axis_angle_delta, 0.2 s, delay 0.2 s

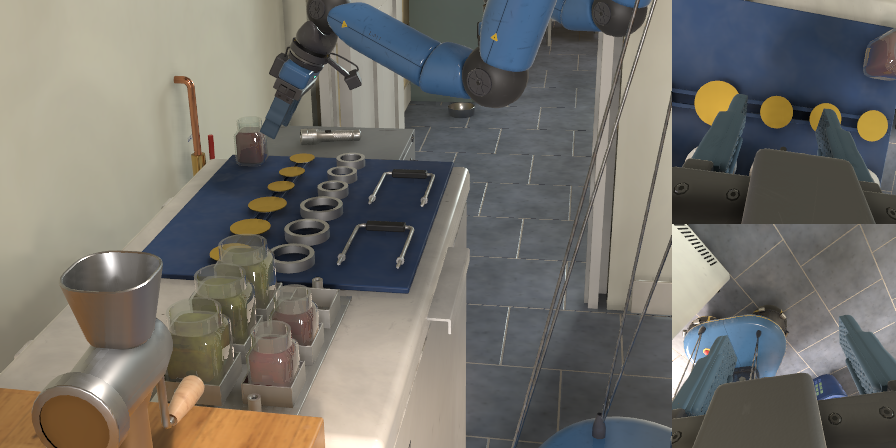R 506 -351 85, 0 0 -100, 0 -100 0, 94. L 596 260 138, 42 21 -88, 41 -91 -2, 64. Base. Camera -558 1522 677, 58 -71 -40, -79 -62 -5

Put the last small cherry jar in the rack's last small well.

right position: 0.0 0.0 0.0
left position: 8.2 -7.9 -0.1; rotation: 0.05 -0.93 0.36 2.0
base: 0.0 0.0 0.0
